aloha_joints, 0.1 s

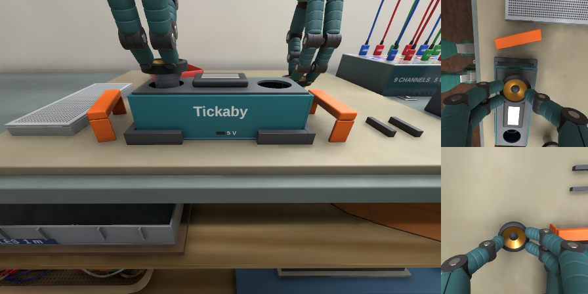R joints 104 56 -73 100 -85 90 66, 503 -126 62, 0 0 -100, -100 -1 0, 28, tips 0 -23 145, 12 23 147, -12 22 147. L joints 139 53 -105 117 -66 66 83, 397 58 101, 0 0 -100, 100 1 0, 28, tips 0 22 145, 12 -23 147, -12 -22 147. Torso joints 424. Base. Head 0 33. Camera 191 0 117, 83 0 -55, 0 -100 0
[2.433, 0.924, -1.833, 2.047, -1.149, 1.154, 1.450, 0.22, 0.000, 0.022, 0.145, 0.012, -0.023, 0.147, -0.012, -0.022, 0.147, 1.824, 0.984, -1.269, 1.738, -1.492, 1.564, 1.147, 0.22, 0.000, -0.023, 0.145, 0.012, 0.023, 0.147, -0.012, 0.022, 0.147, 0.424, 0.000, 0.000, 0.000, 0.001, 0.584]

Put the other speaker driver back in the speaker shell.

[2.430, 0.925, -1.834, 2.048, -1.152, 1.151, 1.451, 0.10, 0.000, 0.001, 0.136, 0.012, -0.006, 0.141, -0.012, -0.005, 0.141, 1.823, 0.984, -1.269, 1.738, -1.492, 1.564, 1.147, 0.10, 0.000, -0.002, 0.136, 0.012, 0.007, 0.141, -0.012, 0.007, 0.141, 0.424, 0.000, 0.000, 0.000, 0.001, 0.584]
